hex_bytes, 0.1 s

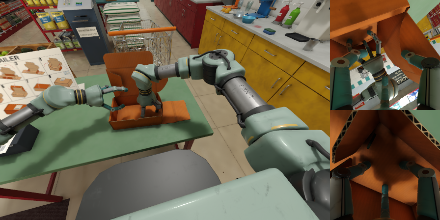R -91 531 426, -1 100 0, -98 -1 -22, 74, tips 0 -45 147, 39 23 146, -39 23 147. L -210 408 432, 76 41 50, -55 0 84, 87, tips 0 50 146, 46 -26 146, -45 -26 146. Base. Camera 549, 0 77 64, 100 0 0

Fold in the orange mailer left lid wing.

8008008008008008007558008008008008008008008008007FF81D82D7EB8027F061B8008107FE800800800800800800800800800
